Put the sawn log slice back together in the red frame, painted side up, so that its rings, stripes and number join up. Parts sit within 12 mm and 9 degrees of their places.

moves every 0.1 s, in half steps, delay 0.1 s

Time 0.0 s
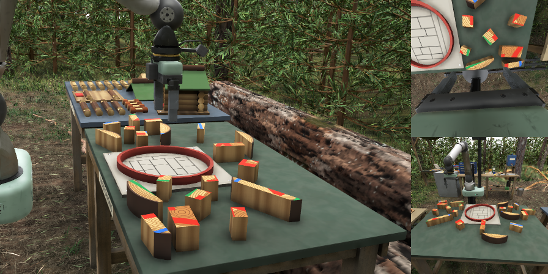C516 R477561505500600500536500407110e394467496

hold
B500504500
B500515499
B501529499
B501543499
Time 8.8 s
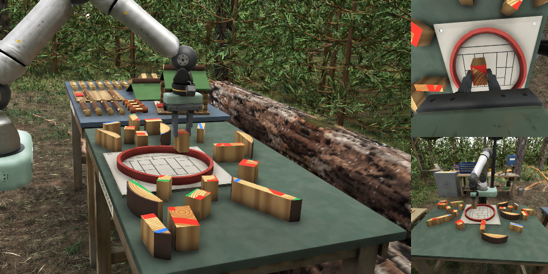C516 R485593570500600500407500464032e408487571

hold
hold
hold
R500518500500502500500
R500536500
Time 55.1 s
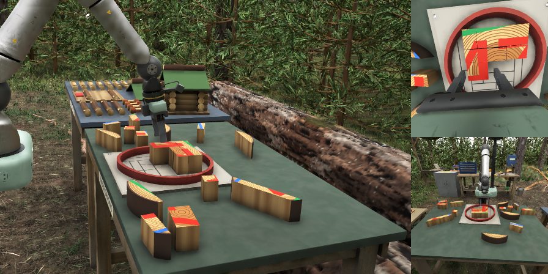C516 R469601586515599505535500406066e401479561

R557502410497506508500
R559500408497506508500
R560500407498506506500
R558500406498506506500e541526474
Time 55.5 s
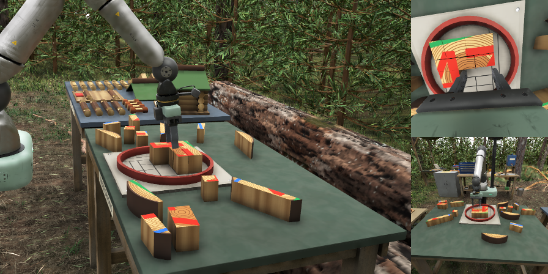C516 R481601567510599503530500405059e410483553

R558500406497506508500e543528475
R559500409497506508500e545532467
R561502405498506506500
R558504408498506506500
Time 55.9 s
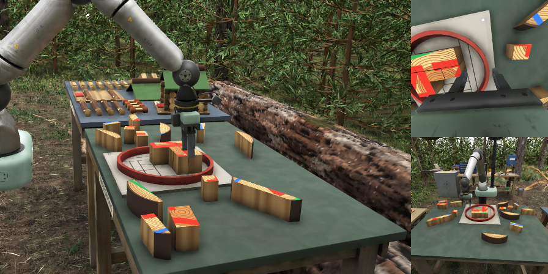C516 R494601546505600502526500403059e420490546

R556508412498506506500
R547510425498506506500
R533510448
R518506472
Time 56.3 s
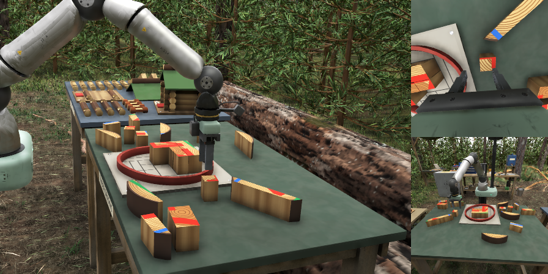C516 R505602528500600500522500402059e428499539

R506502489
hold
hold
hold
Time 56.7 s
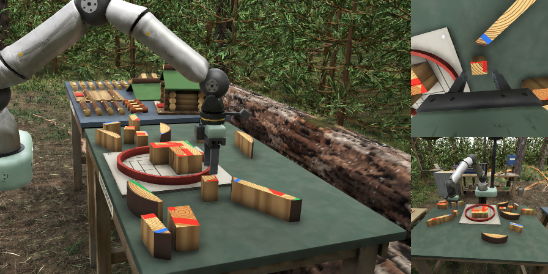C516 R507603526500600500522500402059e429500538

hold
R502520501499502502500
R501540503
R501544503
R497534501
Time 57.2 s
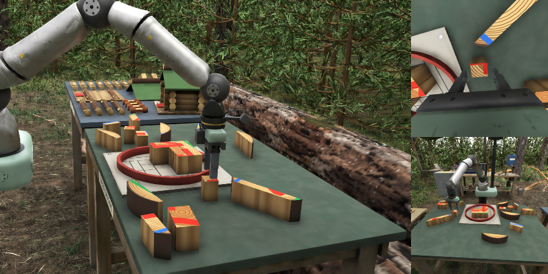C516 R507608526499600500521500402059e431503538

R500524500
R500516500
hold
hold
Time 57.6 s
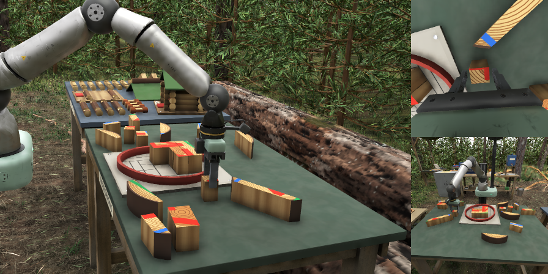C516 R507613526499600500521500402059e433505538

R500500500500500500476
hold
hold
hold
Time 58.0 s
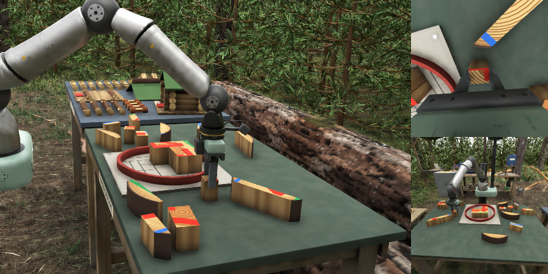C516 R507613526499600500521500402042e433505538

hold
R500500500500500500490
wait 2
R500476500
R497448503
R482428521501498498500
R467424539
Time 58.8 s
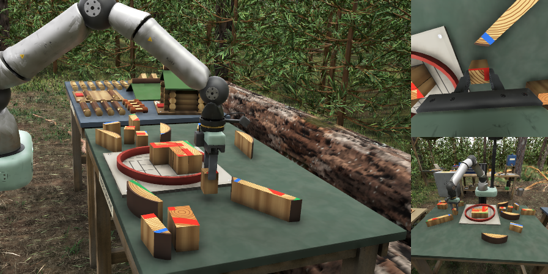C516 R505604528500600500521500402042e428499539

R450426557500496500500
R442436564499496502500
R440460570499496502500
R440484570499494502500
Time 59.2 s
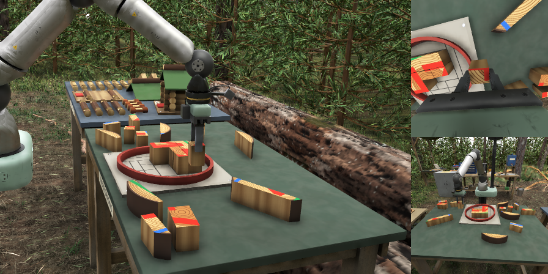C516 R493590542500600500524500403042e415486545

R440496570
R440498570500496500500
R440500570500494500500
R440500570
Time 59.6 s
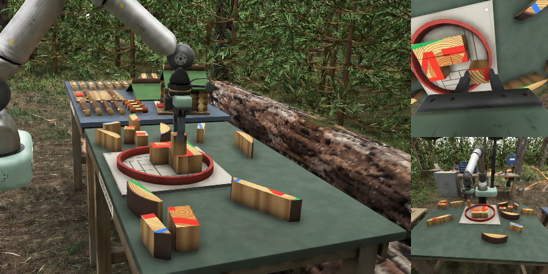C516 R480590557500600499528499404042e406480551

R440500570500496500500
R438500569502494501500
R438500569502494501500
R440502570499496502500
